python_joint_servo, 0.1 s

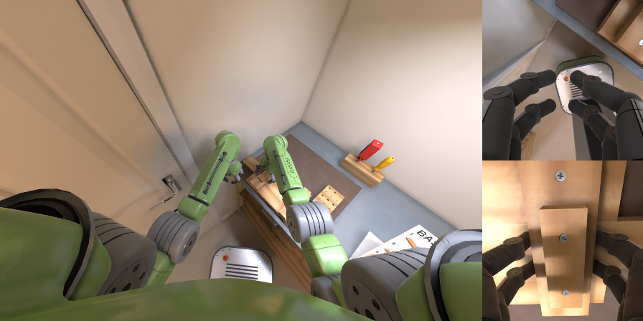R joints -14 -8 73 24 34 -107 3, 517 -91 43, 0 0 -100, 70 71 0, 58, tips 18 -36 147, 18 37 146, -18 37 146, -18 -36 146. L joints -17 -34 96 36 42 -123 135, 445 86 120, 0 0 -100, -25 -97 0, 14, tips 18 15 147, 18 -15 147, -18 -15 147, -18 15 147. Torso joints 809. Base. Camera 104 7 793, 55 5 -83, 10 -100 0
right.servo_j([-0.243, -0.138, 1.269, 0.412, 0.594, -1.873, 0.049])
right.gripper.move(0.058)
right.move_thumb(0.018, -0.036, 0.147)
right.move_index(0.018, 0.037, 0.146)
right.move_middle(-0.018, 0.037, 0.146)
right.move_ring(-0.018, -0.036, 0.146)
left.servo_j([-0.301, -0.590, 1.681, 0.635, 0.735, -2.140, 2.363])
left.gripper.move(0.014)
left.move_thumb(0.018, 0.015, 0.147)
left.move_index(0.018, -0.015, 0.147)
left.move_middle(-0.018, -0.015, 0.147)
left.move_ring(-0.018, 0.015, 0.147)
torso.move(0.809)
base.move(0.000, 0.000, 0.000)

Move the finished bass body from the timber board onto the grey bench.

right.servo_j([-0.245, -0.142, 1.276, 0.413, 0.596, -1.878, 0.054])
right.gripper.move(0.042)
right.move_thumb(0.018, -0.002, 0.134)
right.move_index(0.018, -0.010, 0.127)
right.move_middle(-0.018, -0.010, 0.126)
right.move_ring(-0.018, 0.010, 0.127)
left.servo_j([-0.300, -0.592, 1.682, 0.636, 0.735, -2.140, 2.363])
